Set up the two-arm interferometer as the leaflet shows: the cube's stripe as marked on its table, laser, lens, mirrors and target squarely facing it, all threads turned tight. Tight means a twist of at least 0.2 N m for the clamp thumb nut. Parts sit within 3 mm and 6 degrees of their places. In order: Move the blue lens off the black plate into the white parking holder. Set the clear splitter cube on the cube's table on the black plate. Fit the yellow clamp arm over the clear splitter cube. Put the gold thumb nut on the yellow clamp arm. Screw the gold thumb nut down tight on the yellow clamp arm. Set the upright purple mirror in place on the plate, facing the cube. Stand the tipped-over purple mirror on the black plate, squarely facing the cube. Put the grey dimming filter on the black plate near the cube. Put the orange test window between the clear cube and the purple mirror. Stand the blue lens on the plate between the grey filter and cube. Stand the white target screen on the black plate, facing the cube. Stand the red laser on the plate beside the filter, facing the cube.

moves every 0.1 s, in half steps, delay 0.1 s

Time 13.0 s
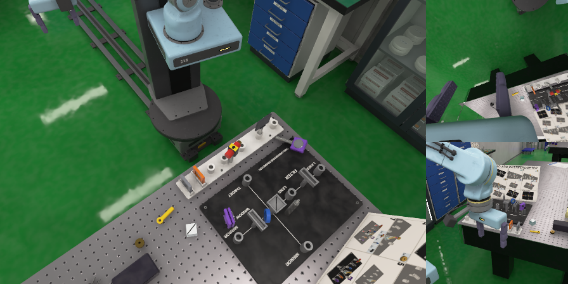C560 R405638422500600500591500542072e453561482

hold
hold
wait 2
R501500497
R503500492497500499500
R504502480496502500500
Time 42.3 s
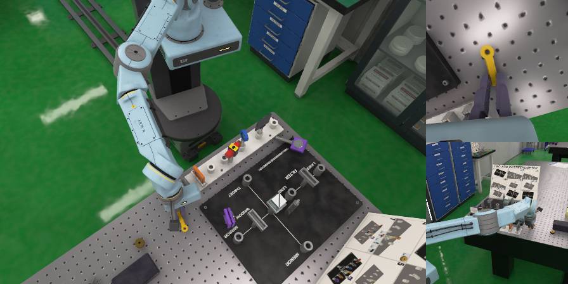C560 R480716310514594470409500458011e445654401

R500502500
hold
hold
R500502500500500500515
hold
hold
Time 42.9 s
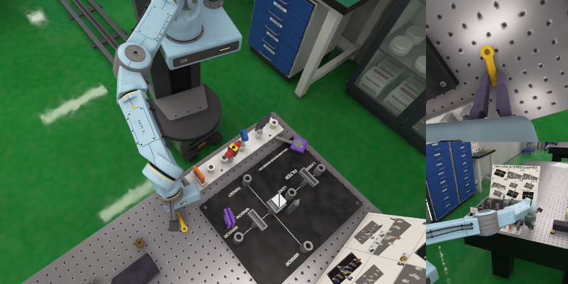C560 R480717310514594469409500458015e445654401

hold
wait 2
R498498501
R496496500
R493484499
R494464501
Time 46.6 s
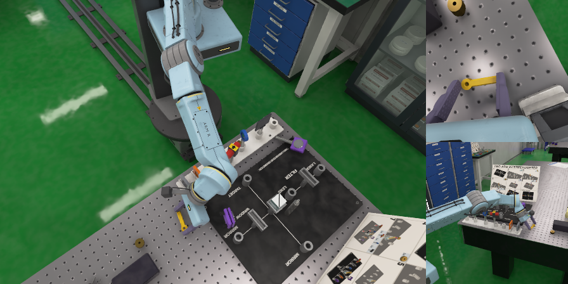C560 R479716314444579475459499591062e481648399

R500464500
R500434500
R503410501500498500500
R516396502500492500500
R534396502500484500500
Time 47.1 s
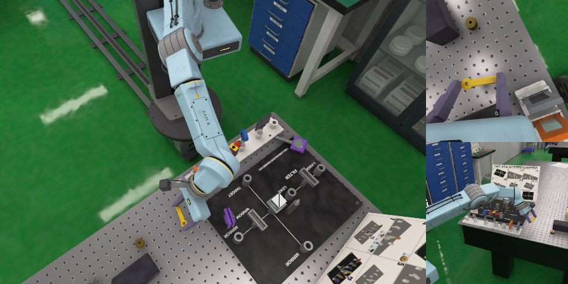C560 R480700314444579475458499591062e480639400

R562420505500474500500e506442517
R582450507500466500500
R592470504500460500500
R598476504500458500500
R599482506500456500500
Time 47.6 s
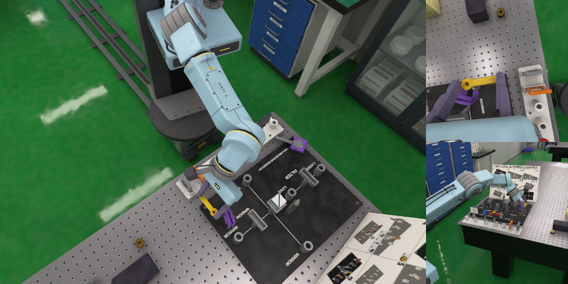C560 R499684315454579460433499575062e483625405

R597482506500456500500
R595482507500458500500
R597482506499458498500e515494504
R598486508499458498500
R596490509500458500500
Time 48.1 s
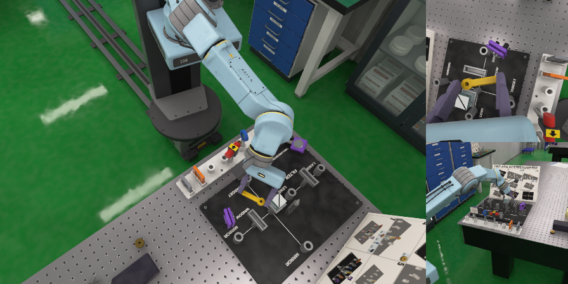C560 R526679317474579445409499542062e488620407

R594494508500460500500
R582496507499464498500
R562500505499474498500
R538500502500484500500
R520500500500492500500
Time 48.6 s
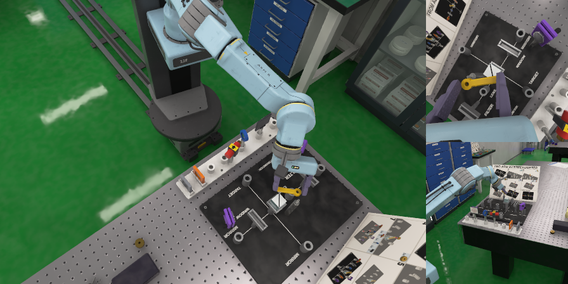C560 R547678319492579439401500512062e494622408

hold
hold
R500506489
R499512478499500498500
R498520481
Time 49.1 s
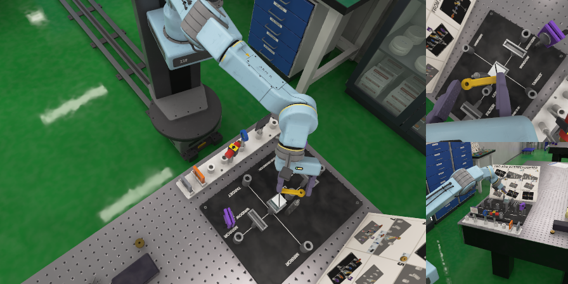C560 R549678318494579439401500510062e496624407

R498518490
R500516496
R501518497
R500522500
R500526500
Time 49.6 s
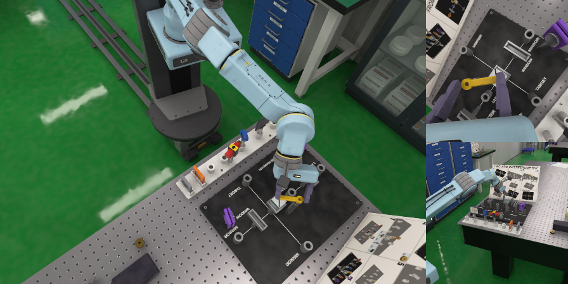C560 R548683315494579439400501510062e497628406

R500522500
R498514501
hold
hold
hold
R500502500500500500510
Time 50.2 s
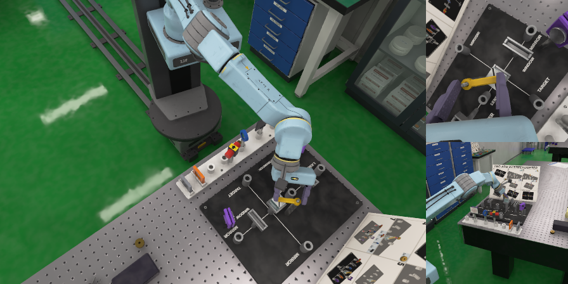C560 R548687315494579439400500510062e497630405

hold
hold
hold
R500498500
R496496500
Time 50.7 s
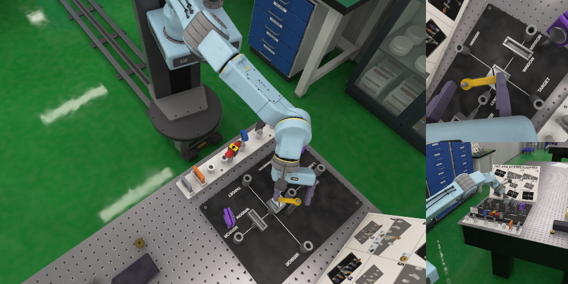C560 R548688315494579439400500510072e497630405

R495492502
R497486503
R501476506
R501466508
R477466504e475476503
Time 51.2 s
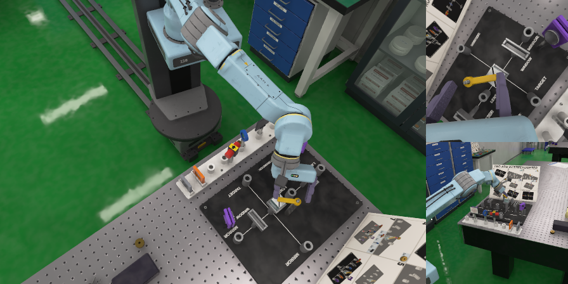C560 R548683316494579439400500510072e496627406

R440480490496500502500e446476498
R404492477494500501500e424474497
R387500472492500501500e416476499
R379502469492500501468e414482499
R376508468492500501500e415490501
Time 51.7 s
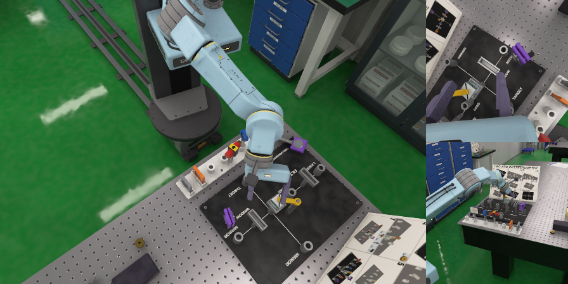C560 R526680312493575435400500510072e481620406

R379512469491500500500
R378516472491500500500
R377520470492500501500
R379524471492500501500e428516502
R384532471492500501500e430526501
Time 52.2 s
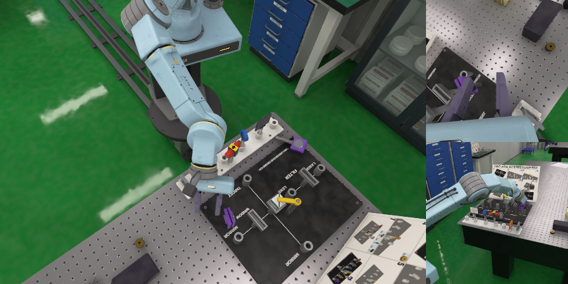C560 R493684304493570429400500510040e460619407

R384542471492500501500e435536501
R391554472492500501500
R396564474492500501500
R406568477492498501500
R418568480494498501500
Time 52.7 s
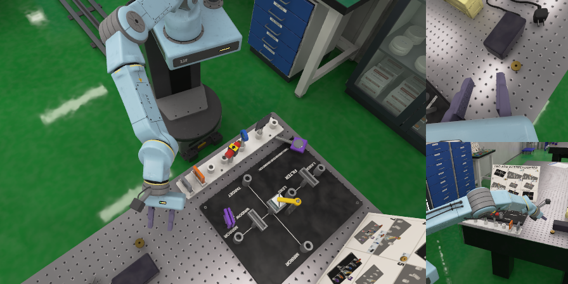C560 R463698297492564424400499510040e444630406

R438554484496500500500
R458538490496500500500
R476522495
R490510498
hold
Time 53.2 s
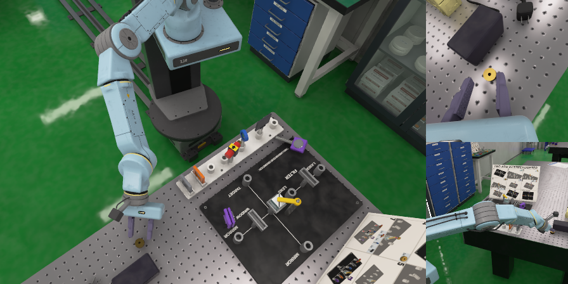C560 R451709294493562422400500509040e437641405

hold
hold
R500508496
R500520491
R502528490
R504526489
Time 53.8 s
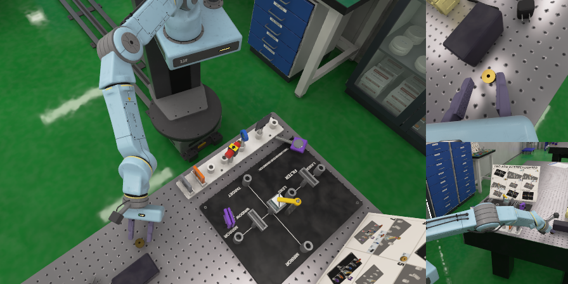C560 R451712292493562422400500509040e438644405

R505518491
R505514496
hold
hold
hold
R499500498500500500460
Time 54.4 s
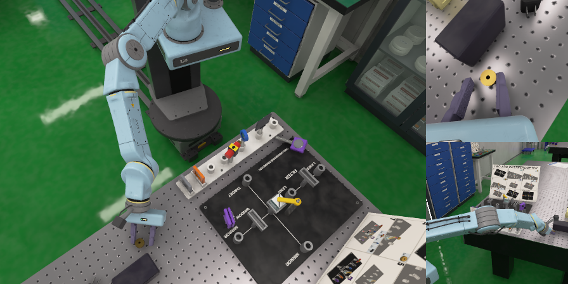C560 R452715291493562422400500509040e440648403

hold
R500500500
hold
hold
hold
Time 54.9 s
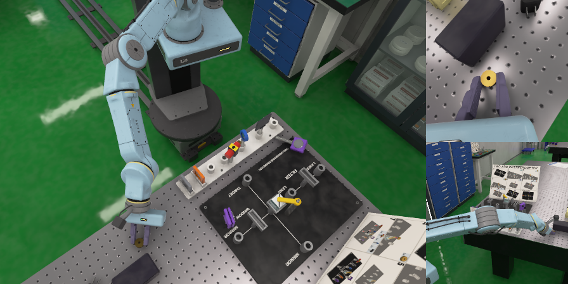C560 R452715291493562422400500509025e440648403

R505492502e493498503
R512480503500496500500e493488503
R531464506500490500500
R556448512500482500500
R575436516500476500500
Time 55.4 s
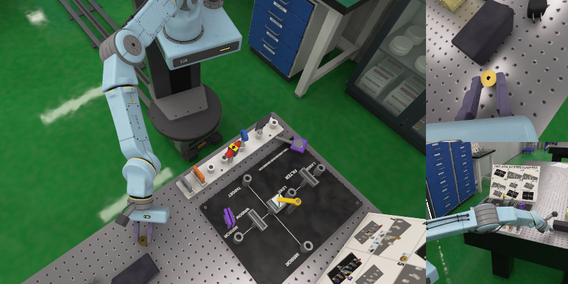C560 R456710292497562421400500504025e440645404

R585430519500472500500
R592432520500470500500
R593438522500468500500
R598446524500468500500e504476505
R601454525500468500500
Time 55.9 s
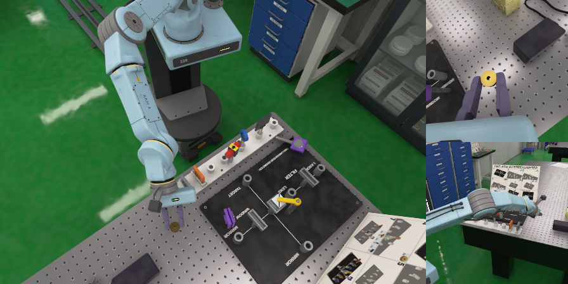C560 R480692297518562423403499477025e442630406

R603462524502466499500
R606464525500464500500
R606470525499464498500
R606470527499464498500
R606472527500464500500
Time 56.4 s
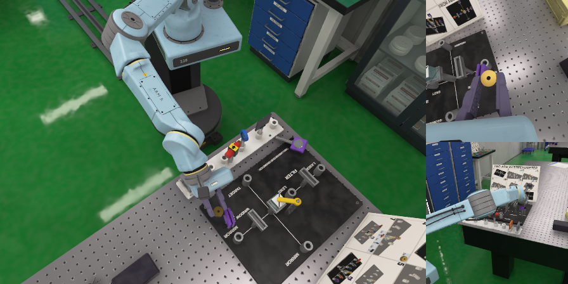C560 R509682304542562433415500447025e444631406

R606476527500466500500
R606482526500466500500
R609486528500464500500
R605490527500464500500
R597496526500468500500
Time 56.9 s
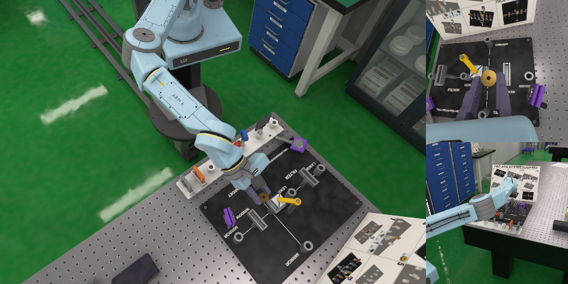C560 R538677311561562450437500422025e454641401

R580498521500474500500
R555500515500482500500
R530500508499490498500
hold
R503498501502498499500
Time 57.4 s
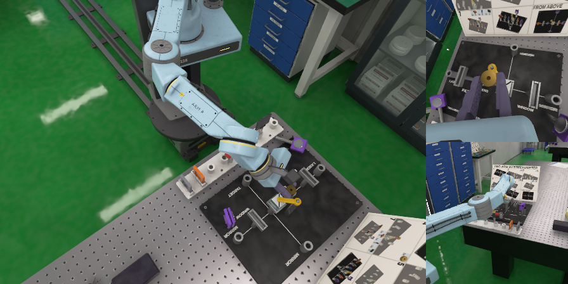C560 R553676316569561462452499412025e467647399

hold
R500500500500500500500
R508502494
R521506488
R531514486501500502500
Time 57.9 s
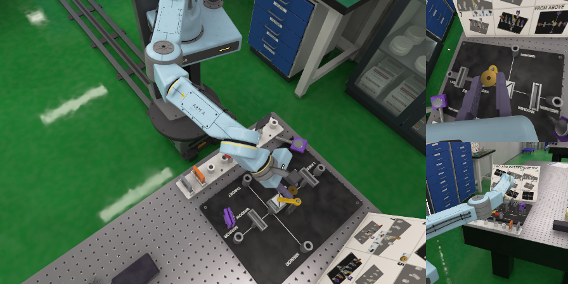C560 R555676315570561463453500412025e468648398

R530518484
R521520488
R511518495
R502514499498500501500
R500516500
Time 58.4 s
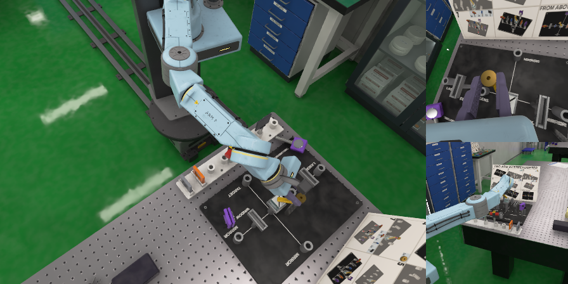C560 R560681312569562463453500412025e479652398

R500514500
hold
R500500500
hold
hold
R500500500500512500500
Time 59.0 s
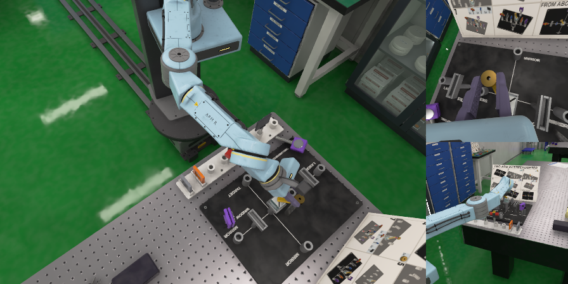C560 R560683312569562463453499412025e478653398

R498500501500524500500
R498500501500530500500
R498500501500532500500
R498500501500534500500
R497502503501534502500e519438513
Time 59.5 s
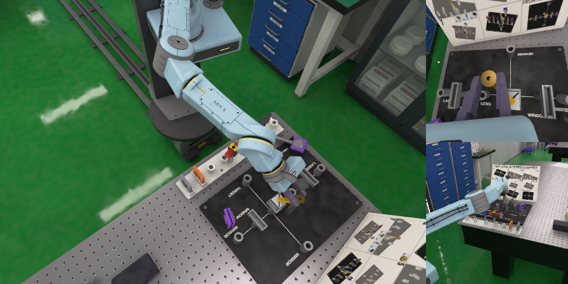C560 R560683313558562447433499426025e475644399

R497502503501534502500
R497502503502536499500
R499502503502538499500e560438526
R497502503500540500500e571442531
R497502503500542500500
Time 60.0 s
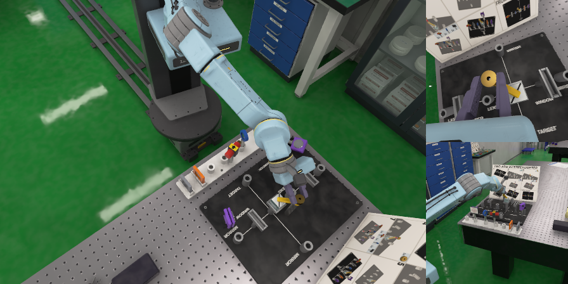C560 R559683313537562431412499452025e485627404

R498500505502550499500
R498500505500558500500
R499500507500562500500
R499500507500560500500
R501500506500542500500
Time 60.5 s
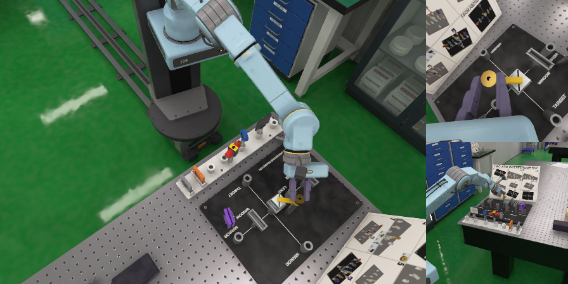C560 R559684315498562422400499501025e505623411

R501500502500518500510
R500500500500504500504
R498500501
R498502505500496500500
R500502509499492498500
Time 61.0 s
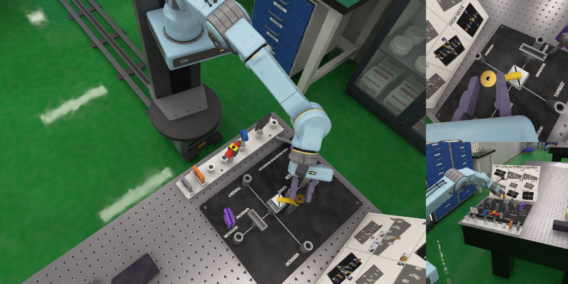C560 R558683315488562422401499514029e512626412

R500502509
hold
R500500500500498500500
hold
hold
